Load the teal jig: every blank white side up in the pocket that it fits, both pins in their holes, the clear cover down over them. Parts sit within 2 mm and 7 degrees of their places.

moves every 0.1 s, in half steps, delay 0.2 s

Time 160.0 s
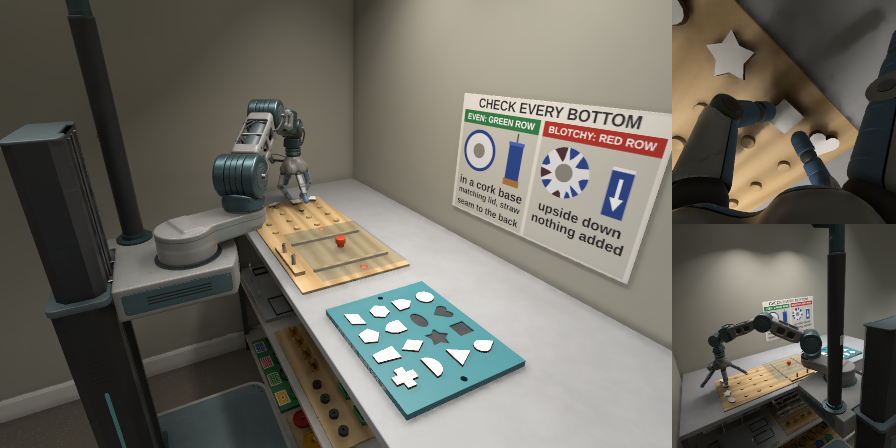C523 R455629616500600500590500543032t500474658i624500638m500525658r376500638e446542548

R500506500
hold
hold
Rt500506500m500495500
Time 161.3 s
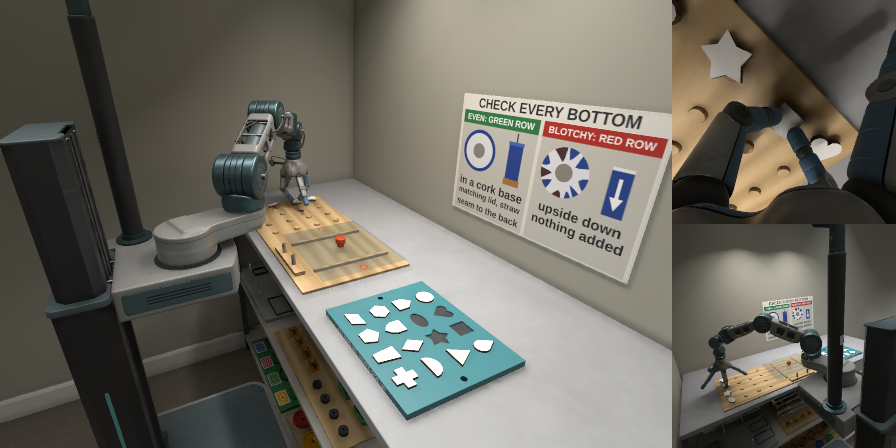C523 R455630616500600500590500543016t500484659i624500638m500518659r376500638e446542549

R500500500i493500506m500483491
R502488499i493500505r507500505
R500472500i493500505r507500505
R499464498i493500505r507500505
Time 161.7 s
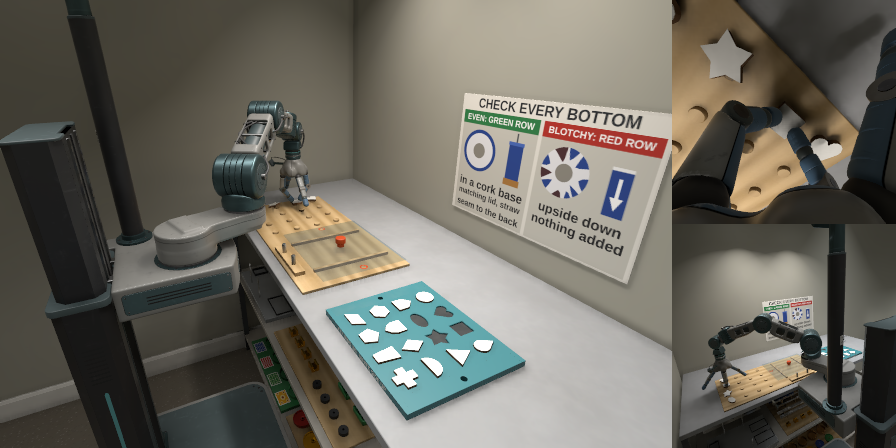C523 R455630616500600499590500543016t500484658i618500644m500519658r382500643e446542549

R499466498i493500505r507500505
R500478500i493500505r507500505
Ri493500504r507500504
Ri493500504r507500504
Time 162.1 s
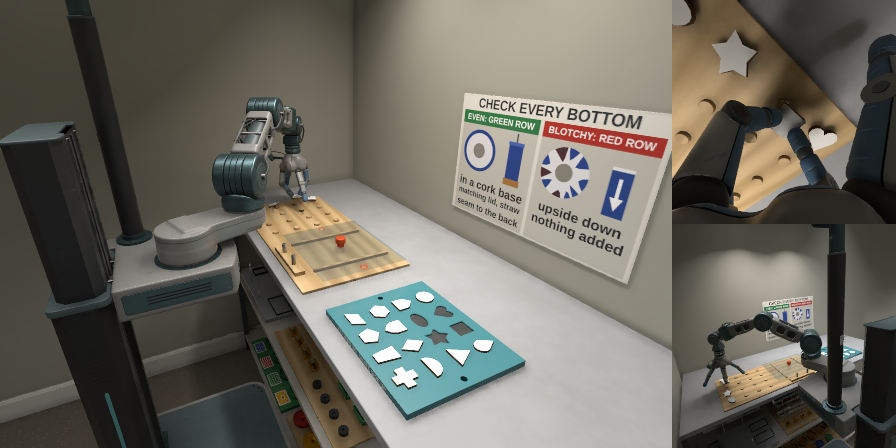C523 R455623616500600500590500543016t500484658i608500650m500519658r391500650e445539547

Rr508500504
Ri495500503r507500504
hold
hold
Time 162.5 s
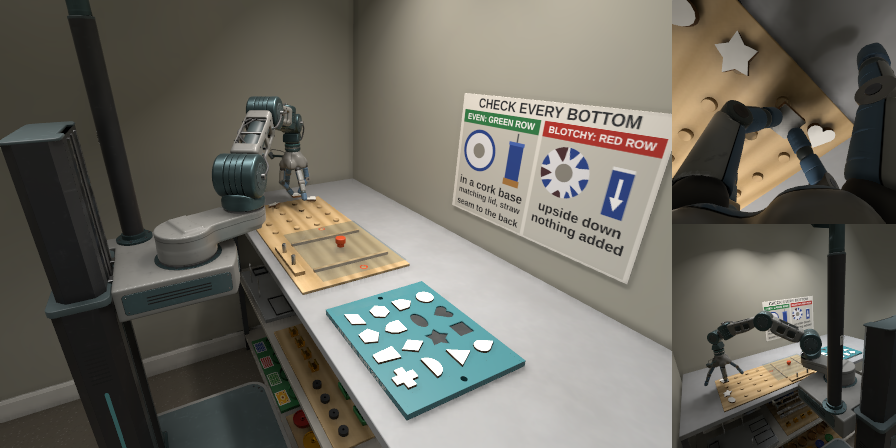C523 R455623616500600500590500543016t500484658i602500654m500519658r400500654e445539547

hold
R499500498
hold
hold
hold
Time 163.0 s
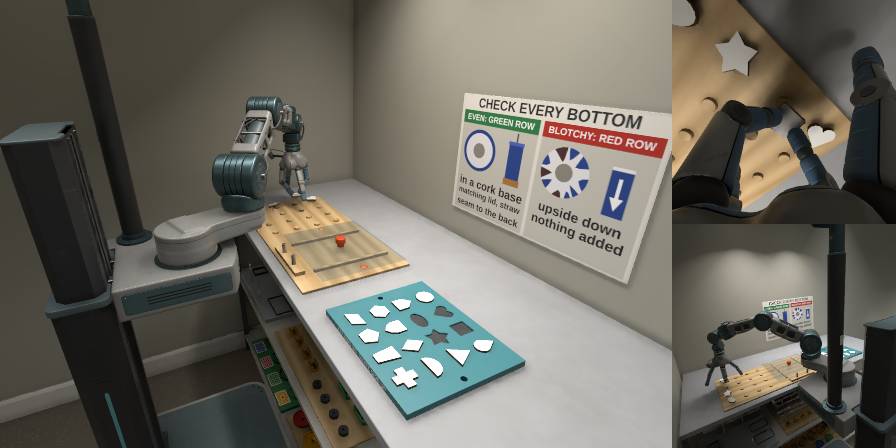C523 R455623616500600499590500543016t500484658i599500655m500519658r402500656e445539547

R502492496
R507482487
R521472463
R539470433
R558474400
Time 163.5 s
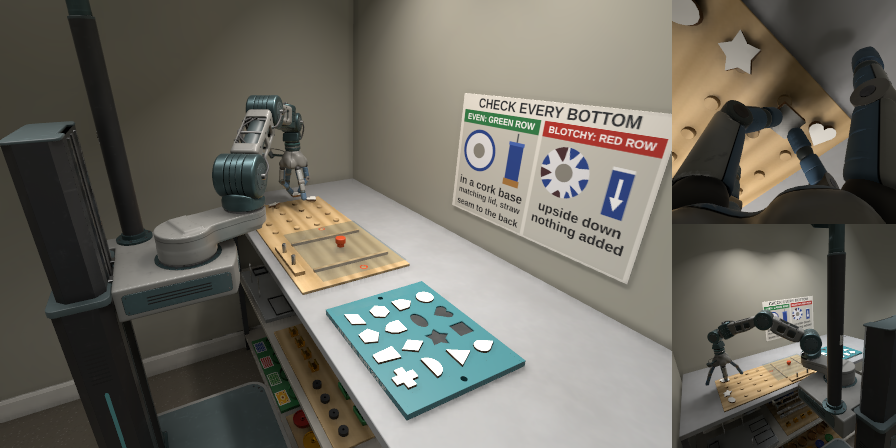C523 R457620613501600500590500543016t500484658i599500655m500519658r402500656e446536544

R568482377
R575490363
R577494359
R578498358e541462388
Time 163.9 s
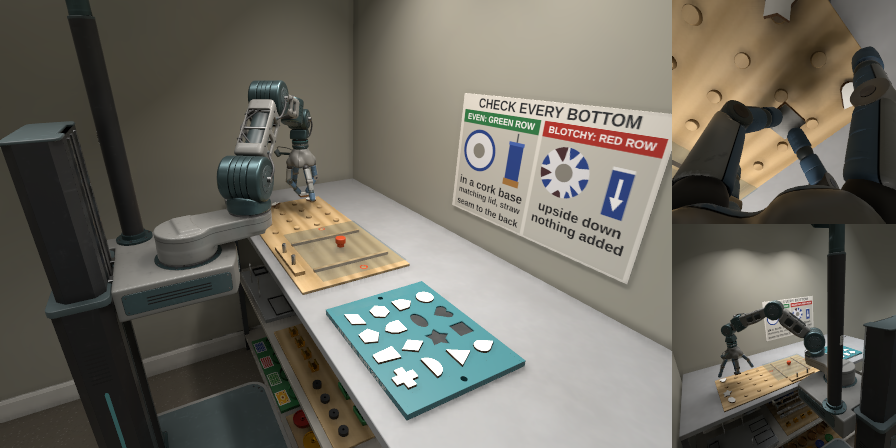C523 R471616589501600500590499543016t500484658i599500655m500519658r402500656e455523524

R578498358
R578500358
R578500361
R578500361
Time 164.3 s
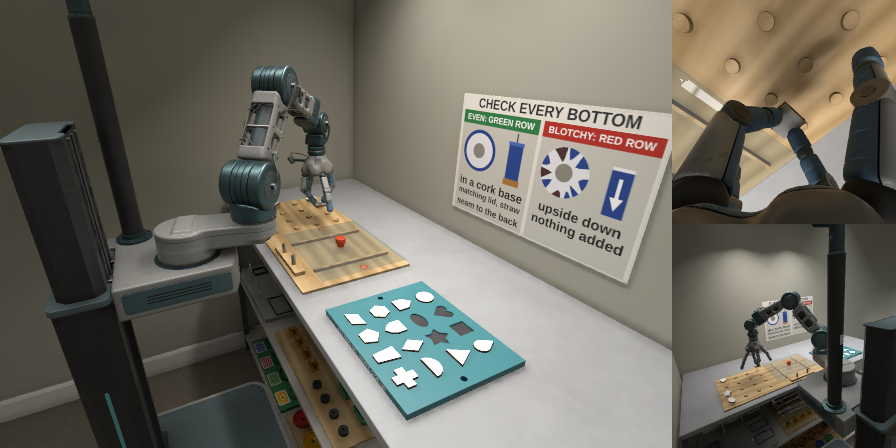C523 R485615562501600500590499543016t500484658i599500655m500519658r402500656e462515501

R578500358500500500500
R578500358
R578500361
R578502361
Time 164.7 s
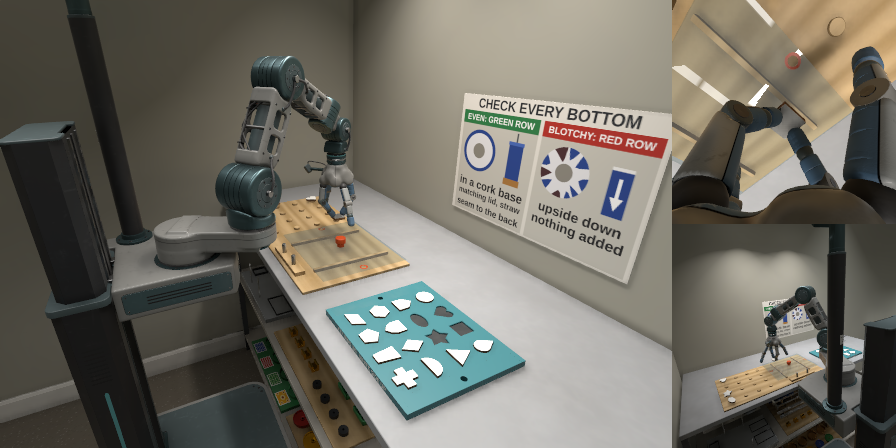C523 R504616529500600501590499544016t500484658i599500655m500519658r402500656e467511481

R577504359
R578504361e523508430
R578504361e527514432
R578506358
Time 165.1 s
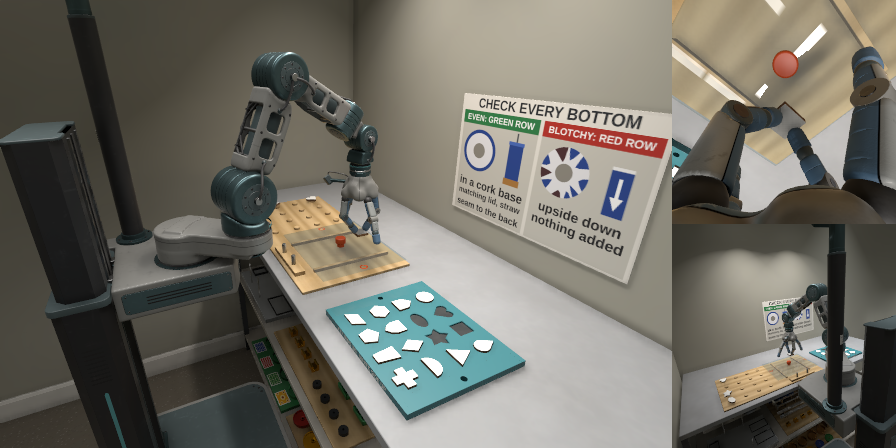C523 R521616500500600501590500544016t500484658i599500655m500519658r402500656e471511465

R577508359
R578510361
R578512361
R578514361
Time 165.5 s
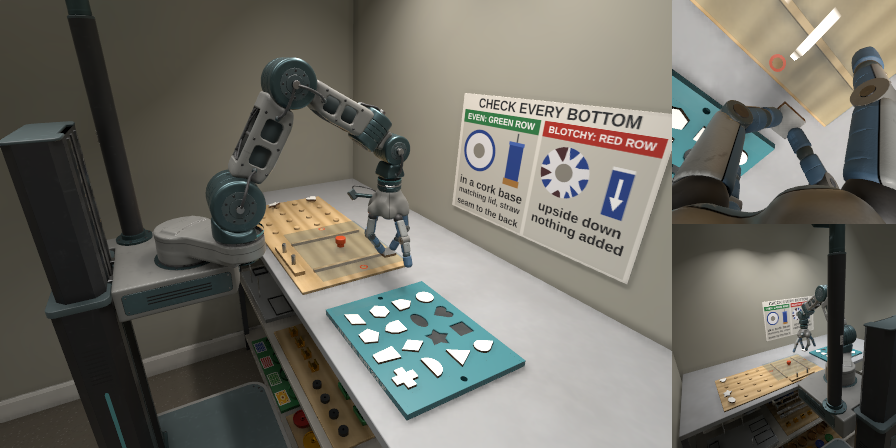C523 R535618474500600501590500544016t500484658i599500655m500519658r402500656e479515452

R576516362
R576520365499500498500
R573522370
R562524389
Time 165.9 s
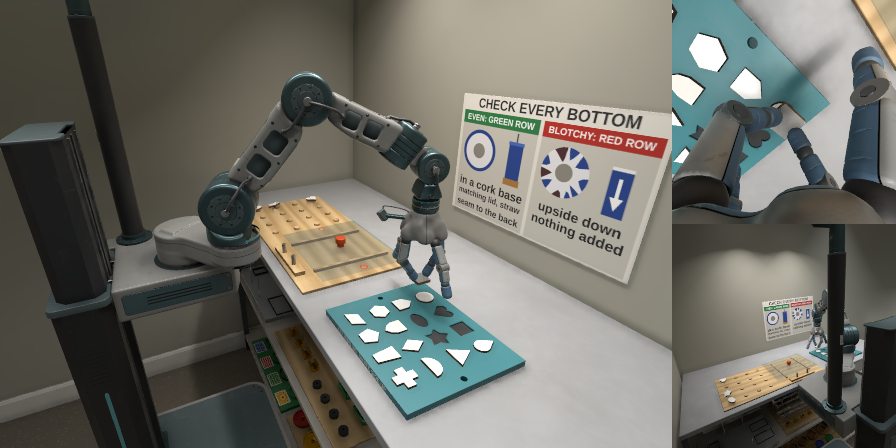C523 R552621444500600501590500544016t500484658i599500655m500519658r402500656e490524440

R549524414499500498500
R532518447
R517512473
R508506491
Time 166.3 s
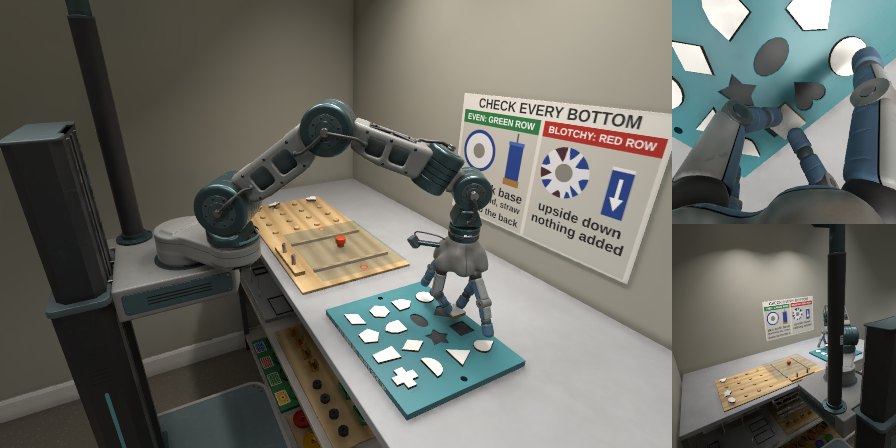C523 R564626421499600501590500544016t500484658i599500655m500519658r402500656e498535431

hold
hold
hold
hold
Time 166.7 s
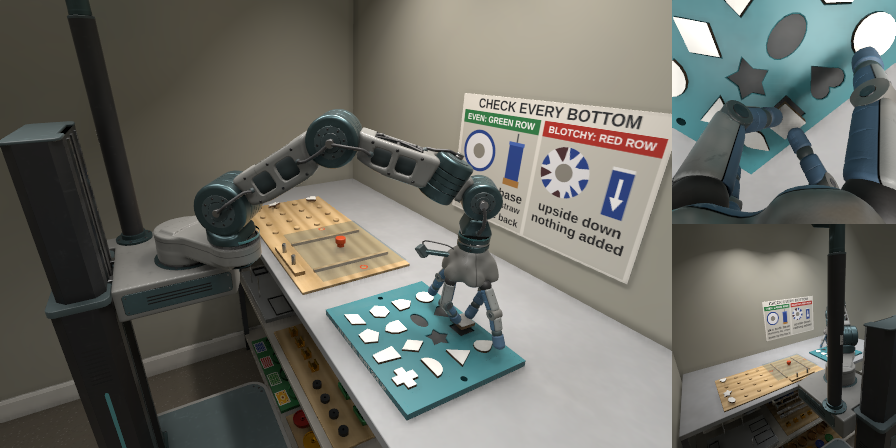C523 R565627420500600500590500544016t500484658i599500655m500519658r402500656e499536431

hold
R501498502
hold
hold
hold
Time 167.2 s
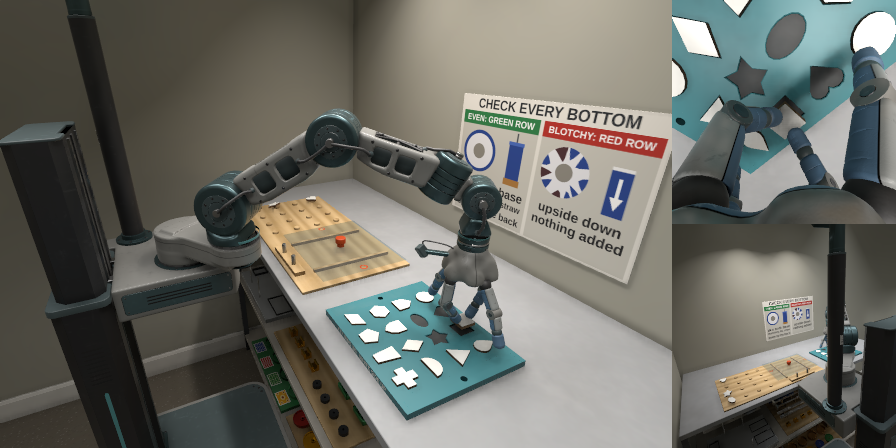C523 R565627420500600500590500544016t500484658i599500655m500519658r402500656e499536431

R500510500500498500500
R500522500
R500522500
R500516500
R500510500
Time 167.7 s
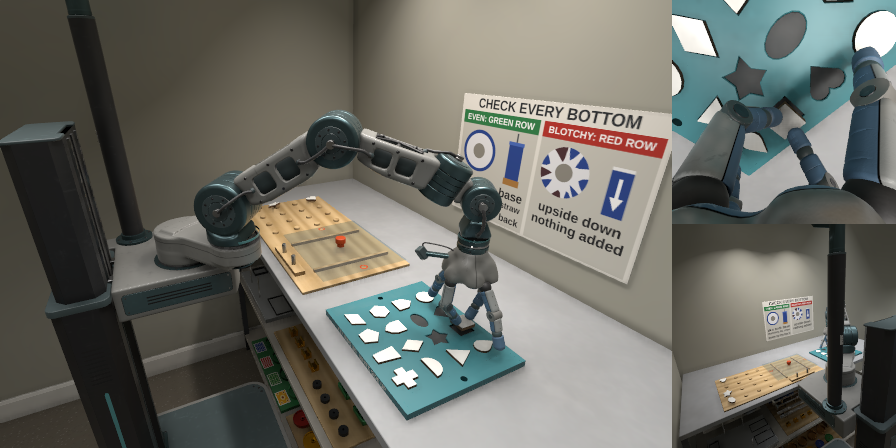C523 R565630420500600500590500545016t500484658i599500655m500519658r402500656e500537431

R500508500
R500508500
hold
R500504500
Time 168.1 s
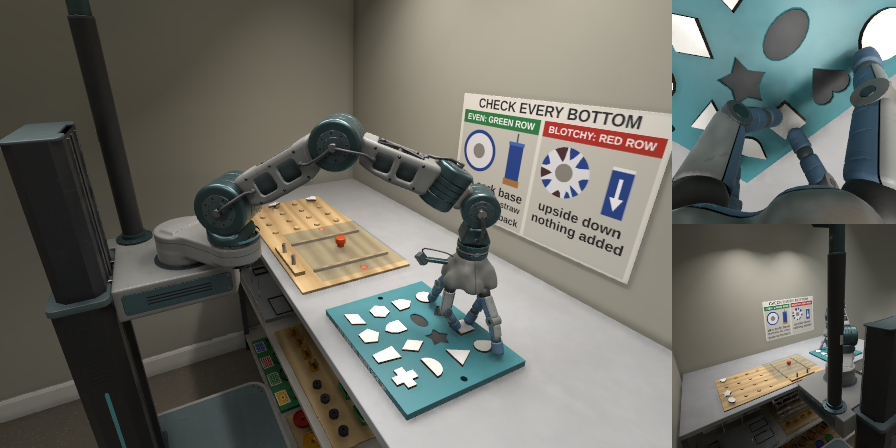C523 R565632420500600500589500545016t500484658i599500655m500519658r402500656e500538431

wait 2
Rt500510495i503500498m500485492r498500499
Rt500504497i511500493m500492495r488500493
Rt500497499i521500486m500500498r481500488
Rt500494500m500503500
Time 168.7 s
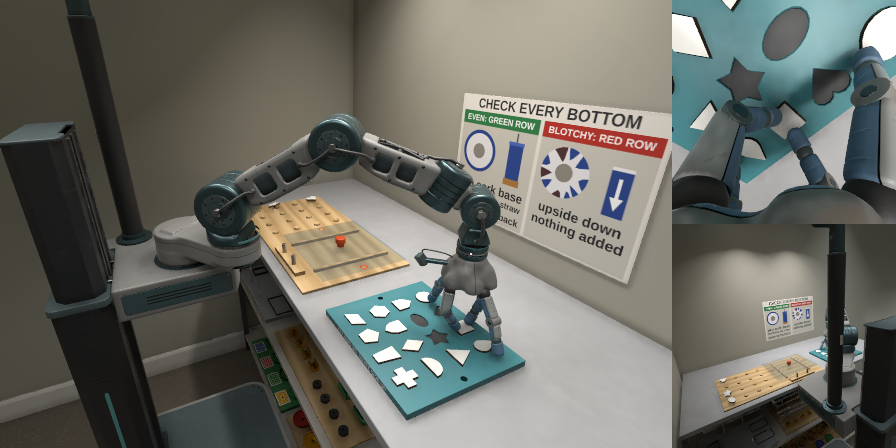C523 R566632420501600500589499545016t500484658i602500654m500519658r400500655e500538431

Ri514500490m500504500r486500490
R500502500498500501500t500494501i508500493m500504501r490500492
R500496500t500498500m500504501r492500494e498506497
R500486503r495500496e495500497
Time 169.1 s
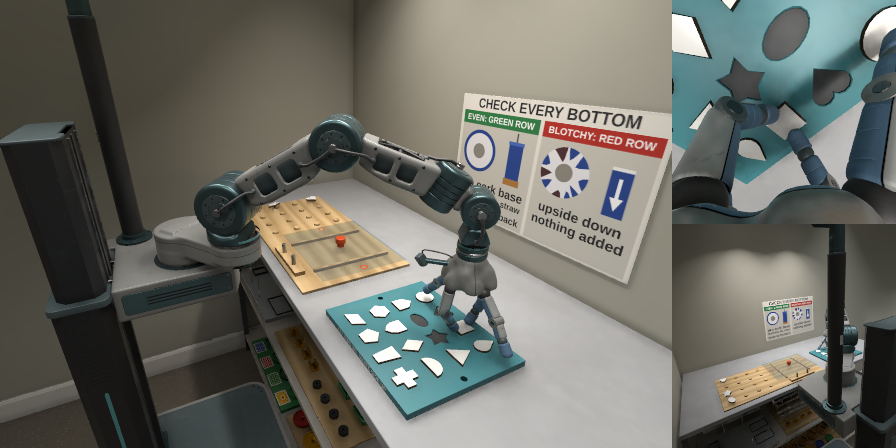C523 R566632420500600500589500545024t500477657i622500640m500520657r380500641e500538431

R489470512500498500500t500501500m500502501
R475452533500496500500m500500501
R453446560500490500500m500499500
R429452587501482502500
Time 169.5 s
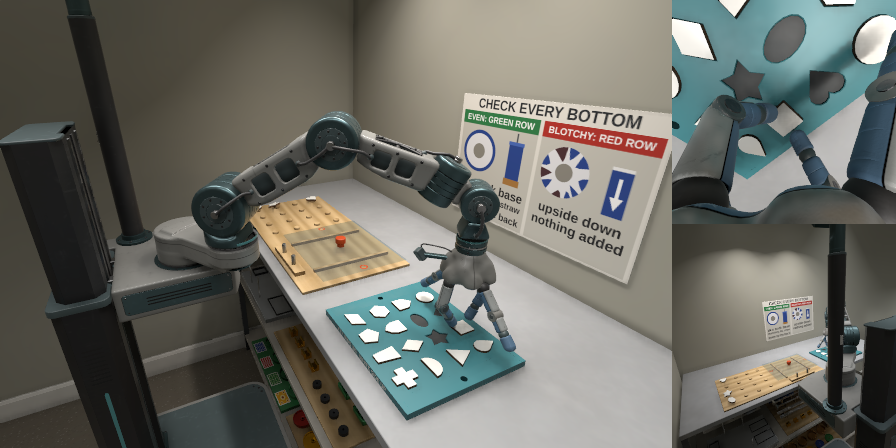C523 R562625425500600499589500547026t500478657i624500638m500523658r376500638e497534432

R411466607501474502500
R403476619501468502500
R401484623501464502500
R401488623501462502500
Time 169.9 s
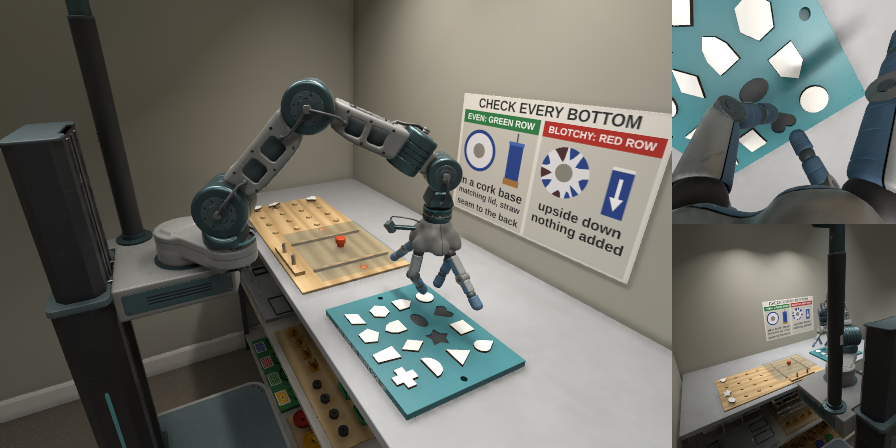C523 R543618447501600500578500563025t500478657i624500638m500522658r376500638e483519440

R401490623500460503500
R399492624500460503500
R399496624501460502500
R401496623501460502500e457486532
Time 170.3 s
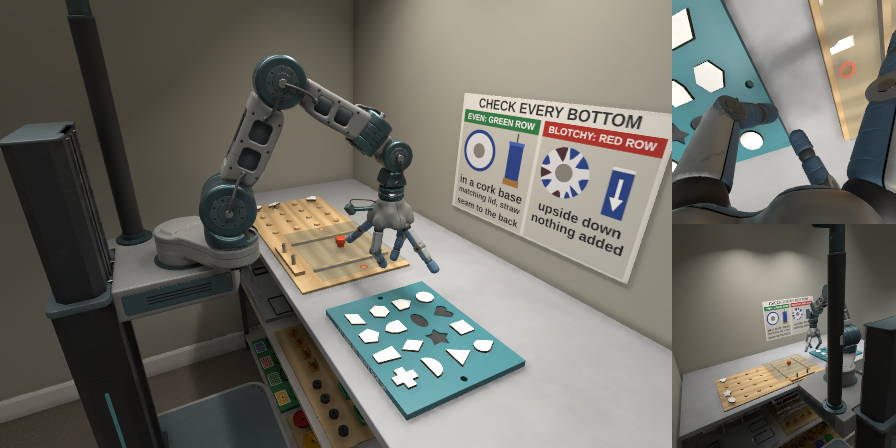C523 R522616473501600499557500582025t500478657i624500638m500522658r376500638e469510449

R401496623501460502500
R401498623501462502500
R402500624501462502500
R401500623500460503500
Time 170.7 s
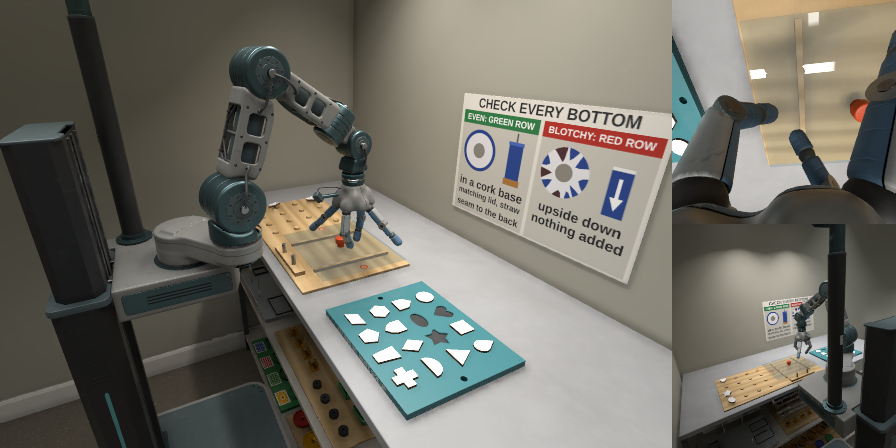C523 R504616495501600500535500594025t500478657i624500638m500522658r376500638e460508457

R401500620500460503500
R403500622501462502500
R401500623501462502500
R400500621501462502500
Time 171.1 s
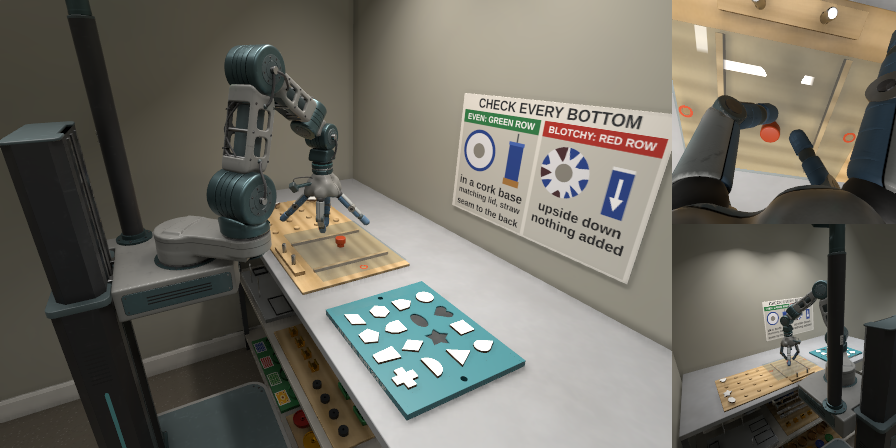C523 R480616524500600500504500600025t500478657i624500638m500522658r376500638e457507470

R403502622501460502500
R403504622501460502500
R403504622503462500500
R401504620502462499500e467526593
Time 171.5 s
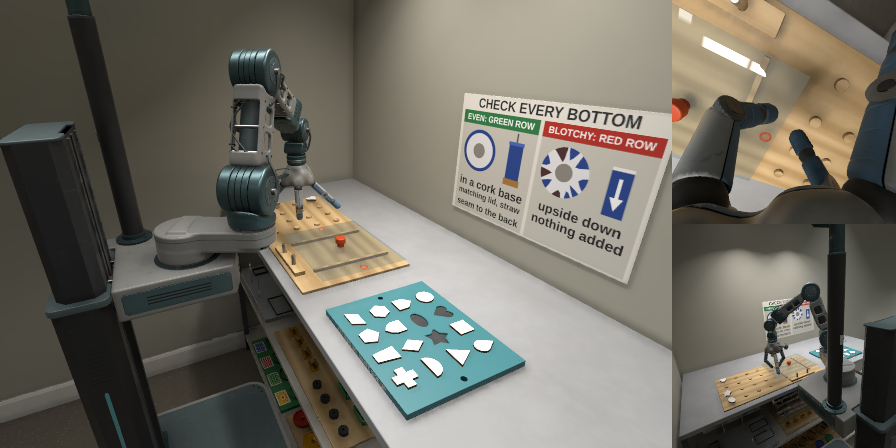C523 R459616550500600499475501597025t500478657i624500638m500522658r376500638e453509488

R401504620500462500500e463534598
R401506620501462502500
R404508620503462500500
R404508617503462500500
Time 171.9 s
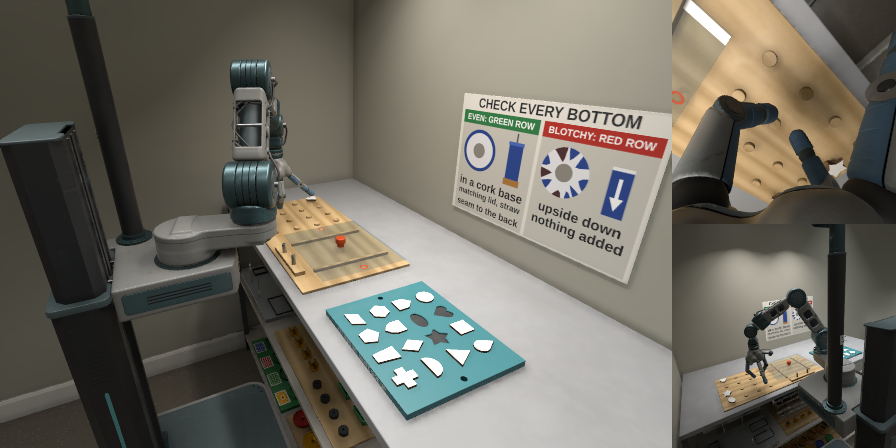C523 R438617575500600499449501586025t500478657i624500638m500522658r376500638e445516510

R416508606503464500500
R430510589503470500500
R450508563503480500500
R470506537502488499500
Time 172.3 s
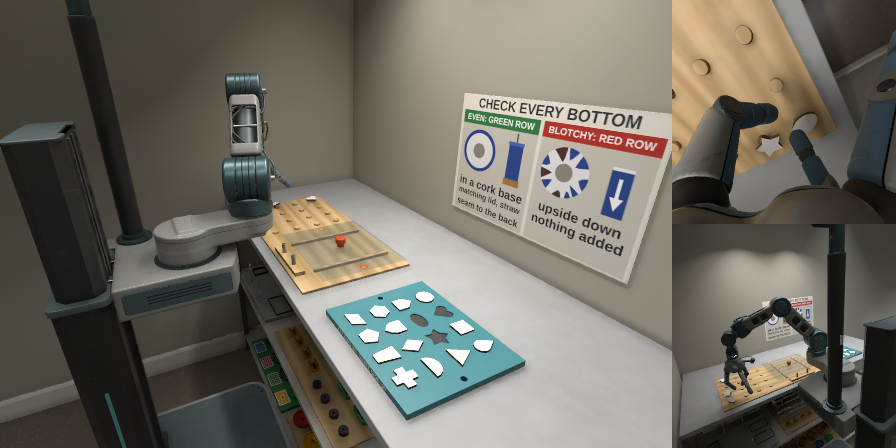C523 R423619594500600499431500573025t500478657i624500638m500522658r376500638e434524529

R487502518500494500500
hold
R501500502
R502500499503500500500
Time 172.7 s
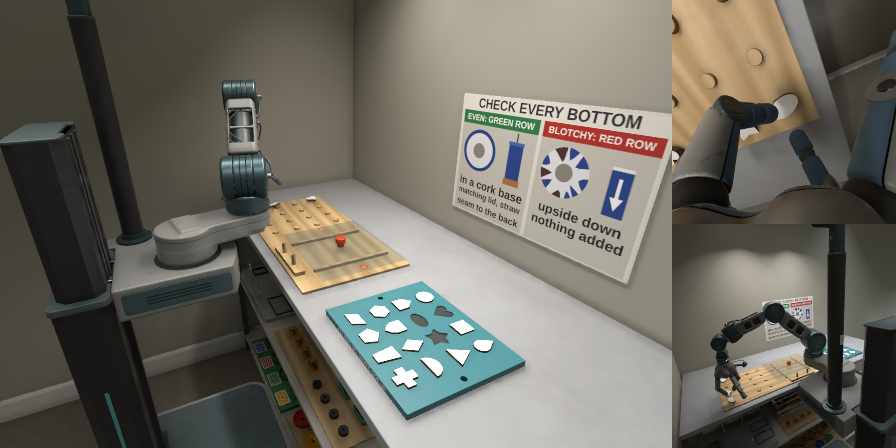C523 R418620599500600499427501569025t500478657i624500638m500522658r376500638e431527534

hold
hold
R500516500
R502532499
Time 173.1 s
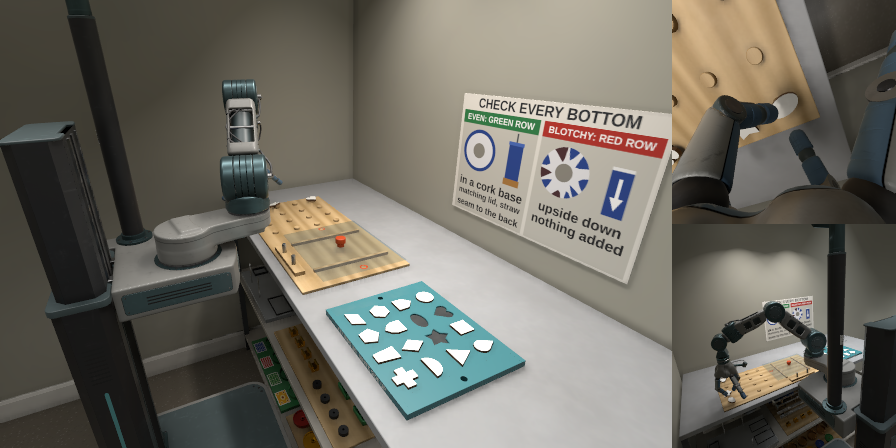C523 R418620599500600500427500568025t500478657i624500638m500522658r376500638e431527534

R502540499
R502540499
R500530497
R500520497
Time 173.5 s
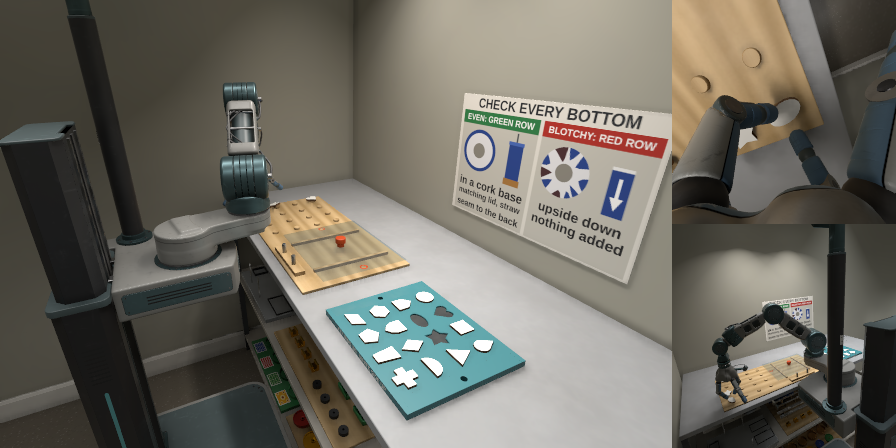C523 R419628599500600500427500569025t500478657i624500638m500522658r376500638e431530536

R500510500500500500500
hold
hold
hold
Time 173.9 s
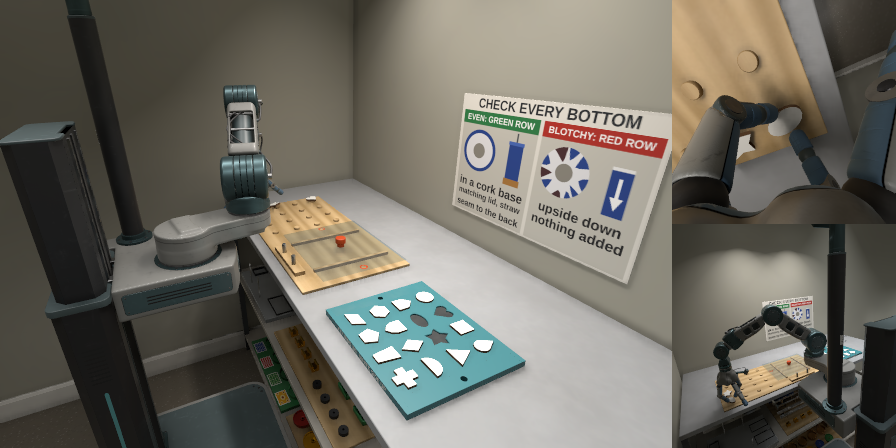C523 R418630599500600500427500568025t500478657i624500638m500522658r376500638e431531537

Rt500505500m500495500
hold
Rt500505500m500495500
Rt500505500m500494500
Rt500505500m500495500
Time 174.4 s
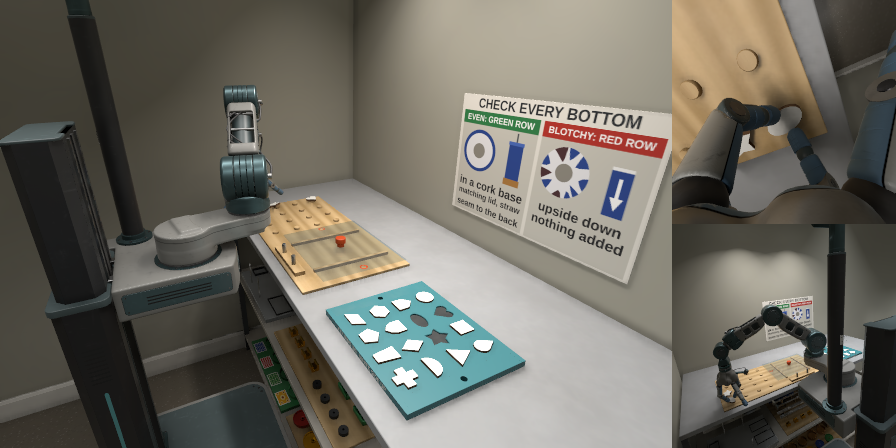C523 R418630599500600500427500568015t500483657i624500638m500517658r376500638e431531537

Rt500505500m500494500
Rt500505500m500494500
Rt500504498m500494497
Rt500507495i497500503m500488493r504500503
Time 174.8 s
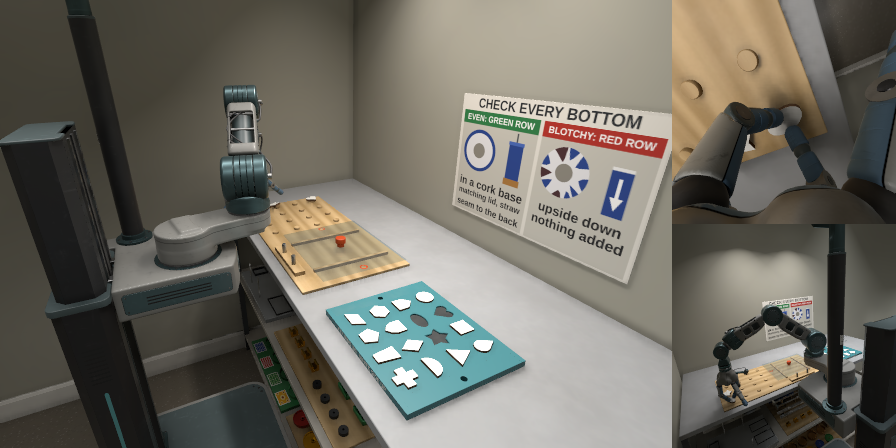C523 R418630599500600500427500568009t500486659i624500638m500514659r376500638e431531537

Rt500510493i493500506m500483489r507500506
R500494500i493500506
R500480500i493500506r507500505
R500468500i493500505r507500505
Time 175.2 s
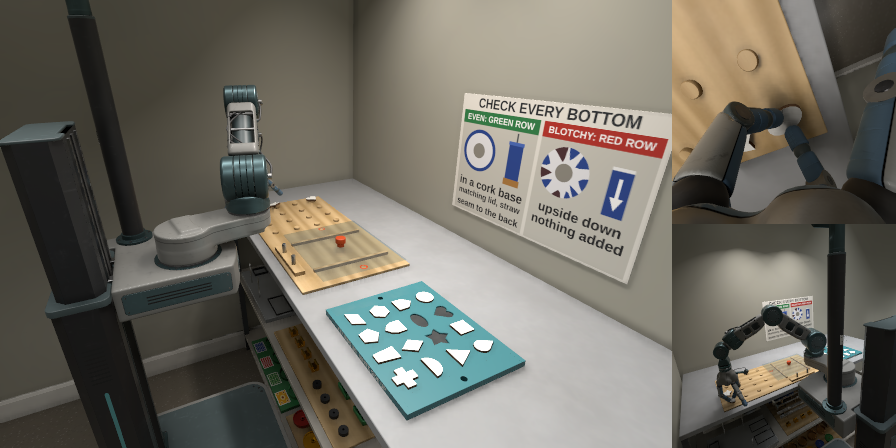C523 R418630599500600500427500568010t500486657i619500643m500515658r381500643e431531537

R502464499i493500505r507500505
R502472499i493500505r507500505
R500484500i493500505r507500505
Ri493500505r507500504
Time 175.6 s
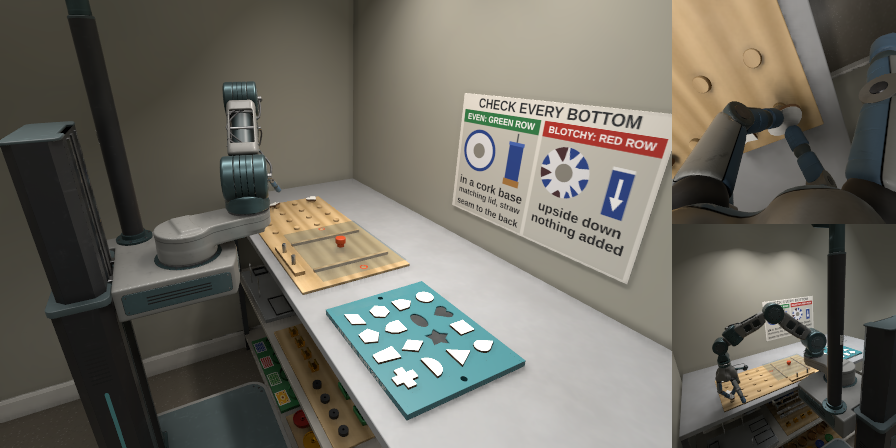C523 R419623599500600500427500569010t500486657i610500649m500515658r390500649e431528534

Ri496500502r507500504
Ri500500499r507500504
Ri504500498r507500504
Ri502500498
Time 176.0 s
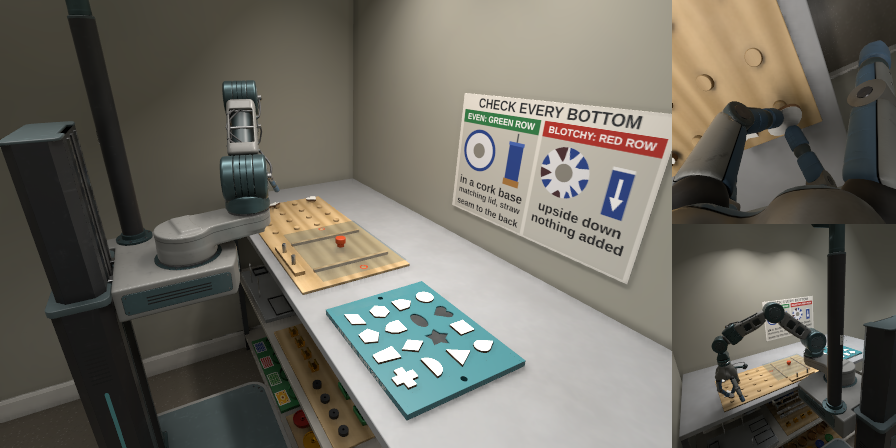C523 R419623599500600500427500568010t500486657i606500652m500515658r397500653e431528534

R499502498i497500502
Ri497500501
Ri496500502
hold
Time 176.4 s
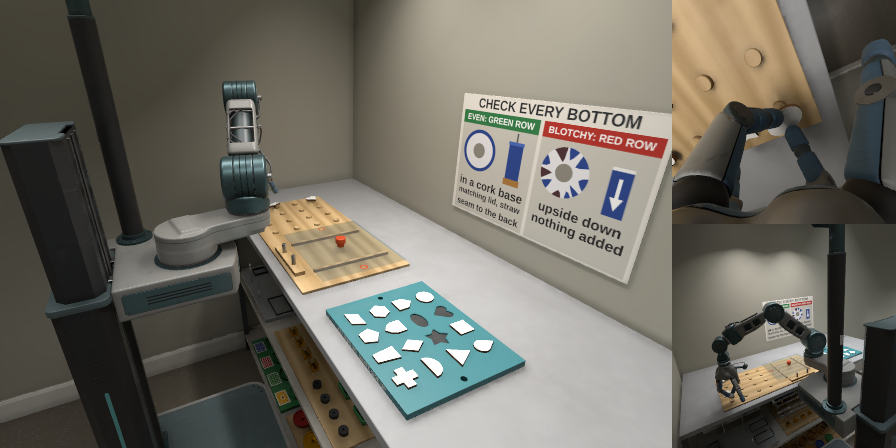C523 R418623599500600500427500568010t500486657i604500653m500515658r402500656e431528534

Ri495500502
hold
R502498499i495500502
R503490495500502500500
R508480488500506500500
R525472464500514500500
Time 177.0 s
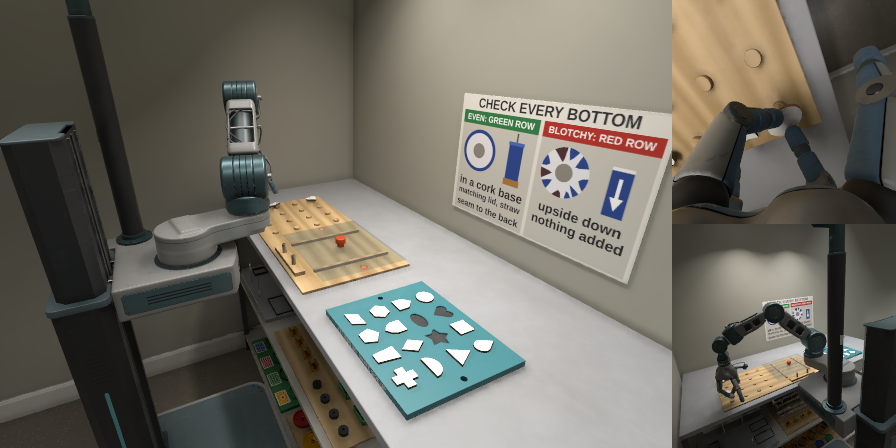C523 R419623599500600500427500569010t500486657i599500655m500515658r402500656e431527534

R547470437500524500500
R569474407500532500500e547460411
R584482384500538500500
R593490369498540501500
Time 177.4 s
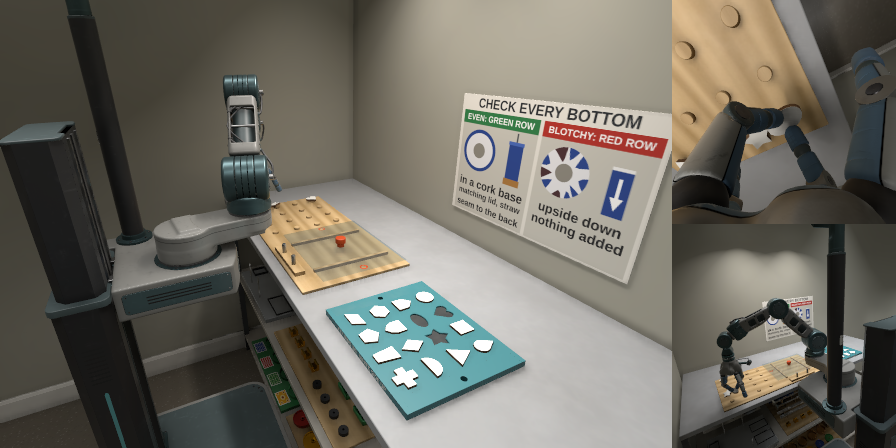C523 R426617589500600501437500577010t500486657i598500655m500515658r402500656e438520522

R595494365497540500500
R597498366497542500500
R597500366498542501500
R597500366498542501500
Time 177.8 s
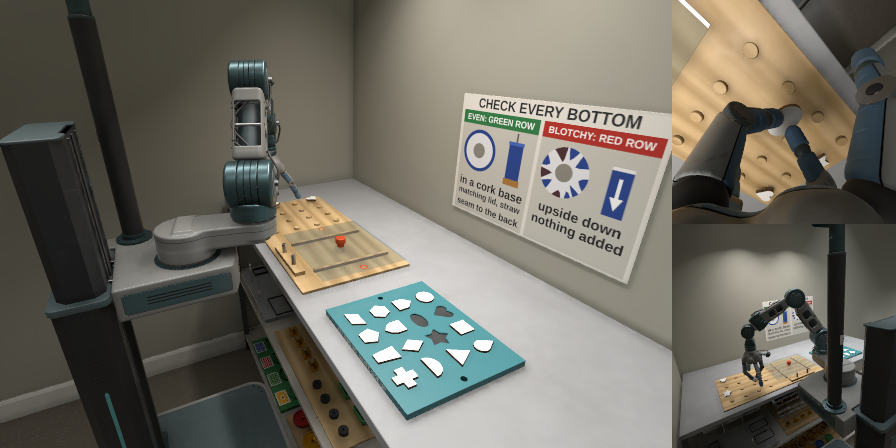C523 R445615562500600501462500592010t500486657i598500655m500515658r402500656e448512498

R596498367497542500500
R596500367497542500500
R597500366497540500500
R597500366499540498500
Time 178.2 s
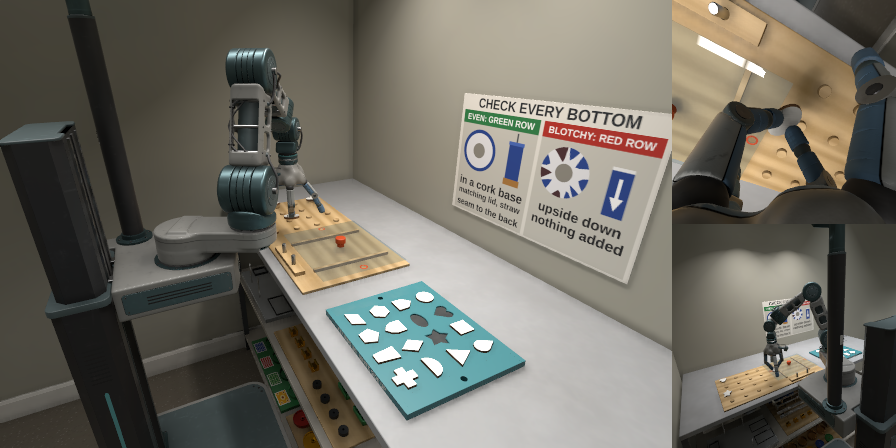C523 R466615534500600500492500600010t500486657i598500655m500515658r402500656e453507475

R596502367499542498500
R596504367498542501500
R596504367498542501500
R596506367499542498500e516508446
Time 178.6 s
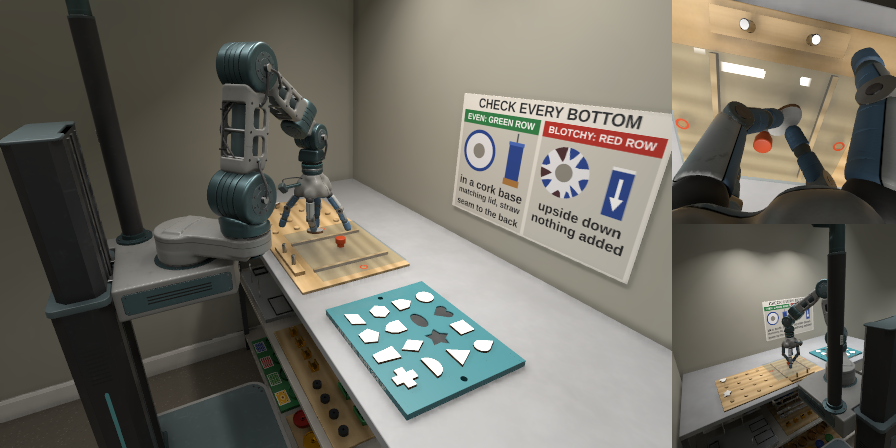C523 R489616503500600500526500597010t500486657i598500655m500515658r402500656e455506458

R596506367499542498500
R596508367499542498500
R597510368499540498500
R597514368499540498500
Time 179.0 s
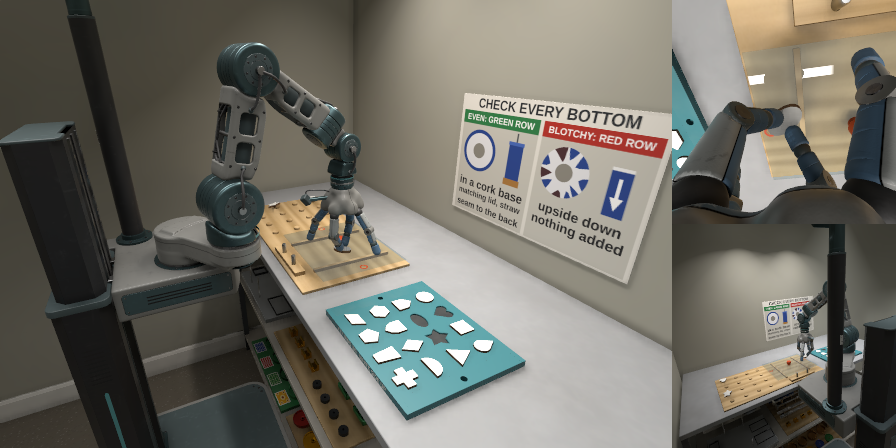C523 R509617474499600500554500584010t500486657i598500655m500515658r402500656e460508447

R597516368499542498500
R595520373499542498500
R590522379499540498500
R578524396499534498500
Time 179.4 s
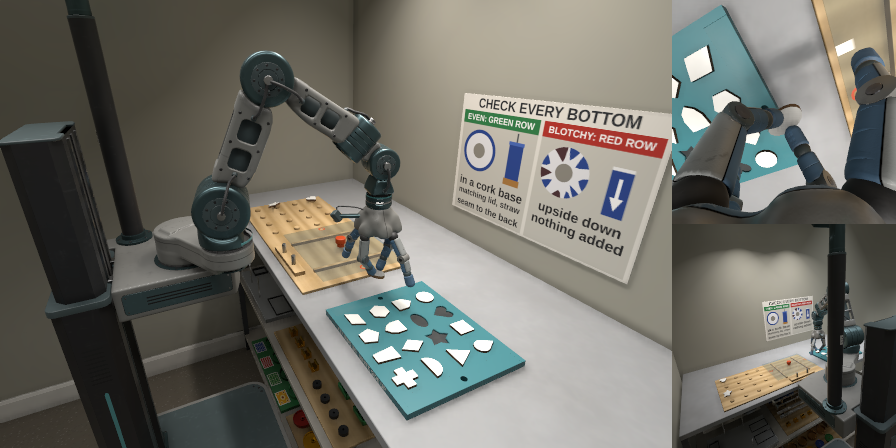C523 R527620450499600500574500567010t500486657i598500655m500515658r402500656e472513439

R562524417498528497500
R541518449498518497500
R524512476499510498500
R512506493
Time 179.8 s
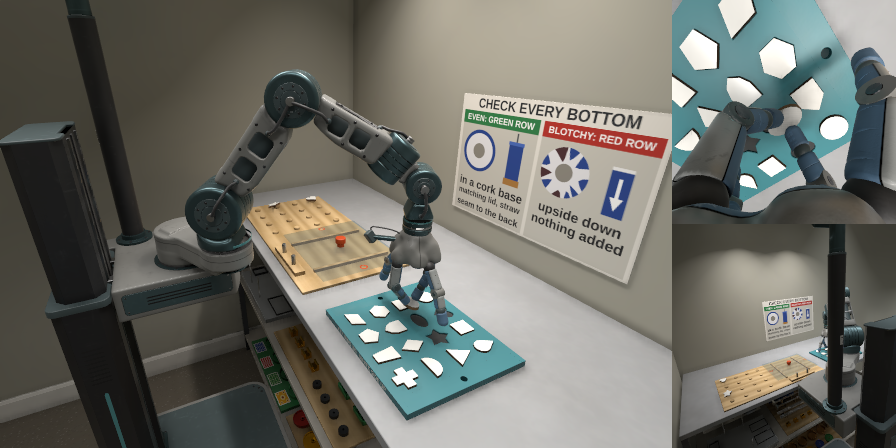C523 R543625428499600500588501547010t500486657i598500655m500515658r402500656e483520432

hold
R500500503499500498500
hold
hold
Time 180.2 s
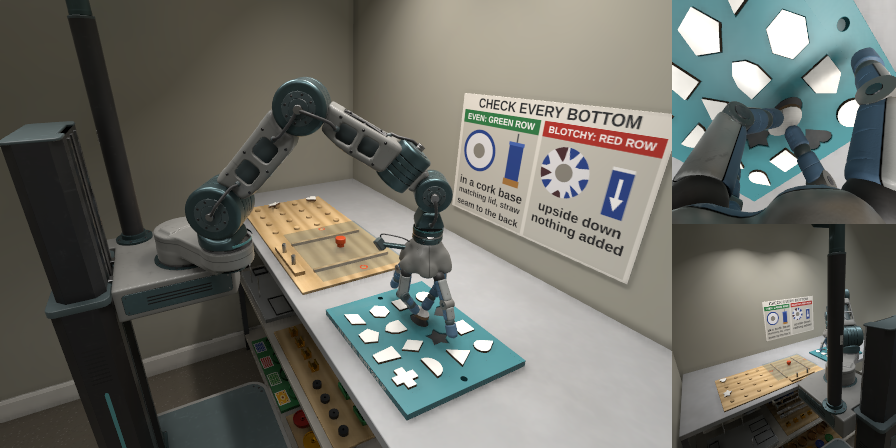C523 R544626427500600500589500546010t500486657i598500655m500515658r402500656e484521432

R502510503
R501522504502500499500e505512493
R502524503
R500518500
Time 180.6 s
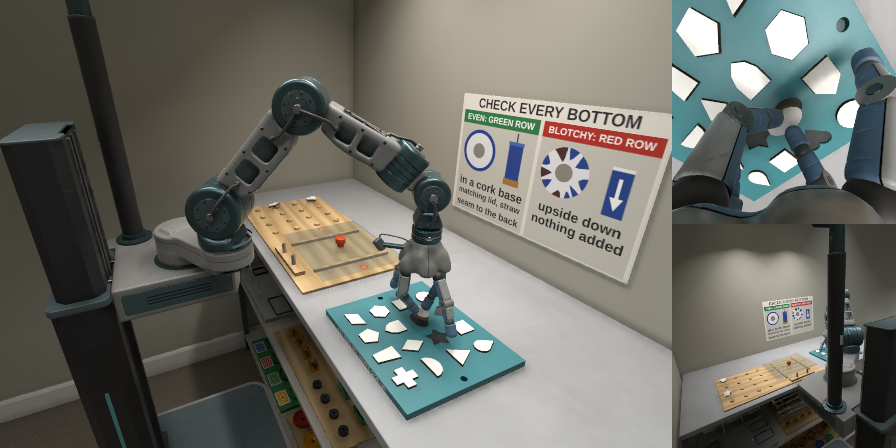C523 R544628428500600500589500546010t500486657i598500655m500515658r402500656e485522432

R500512503
R498508501
R500506500
R500506500
